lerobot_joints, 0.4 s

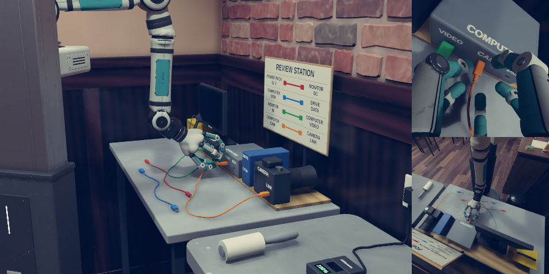R joints 52 76 108 5 -57 112, 389 -457 70, 43 -67 -60, -91 -31 -29, 45, tips 0 -30 147, 35 -11 148, 18 25 147, -18 25 147, -30 -10 147. Torso joints 872. Base. Camera -1182 -823 550, 94 24 -24, 25 -97 -1
{"j1.pos": 52.4, "j2.pos": 75.7, "j3.pos": 108.2, "j4.pos": 5.1, "j5.pos": -56.9, "j6.pos": 111.6, "grip.pos": 29, "thumb_x.pos": 0.0, "thumb_y.pos": -30.5, "thumb_z.pos": 146.7, "index_x.pos": 35.2, "index_y.pos": -11.2, "index_z.pos": 148.1, "middle_x.pos": 18.1, "middle_y.pos": 24.9, "middle_z.pos": 146.6, "ring_x.pos": -18.1, "ring_y.pos": 24.9, "ring_z.pos": 146.7, "little_x.pos": -29.7, "little_y.pos": -9.6, "little_z.pos": 146.6, "t1.pos": 871.9, "forward.pos": 0.0, "left.pos": 0.0, "turn_left.pos": 0.0}

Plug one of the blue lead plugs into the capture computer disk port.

{"j1.pos": 52.2, "j2.pos": 74.4, "j3.pos": 111.0, "j4.pos": 5.2, "j5.pos": -58.3, "j6.pos": 111.7, "grip.pos": 30, "thumb_x.pos": 0.0, "thumb_y.pos": -31.5, "thumb_z.pos": 146.7, "index_x.pos": 29.1, "index_y.pos": -9.5, "index_z.pos": 147.0, "middle_x.pos": 19.1, "middle_y.pos": 25.9, "middle_z.pos": 146.6, "ring_x.pos": -18.8, "ring_y.pos": 25.2, "ring_z.pos": 146.8, "little_x.pos": -30.0, "little_y.pos": -9.4, "little_z.pos": 146.9, "t1.pos": 872.0, "forward.pos": 0.0, "left.pos": 0.1, "turn_left.pos": 0.0}
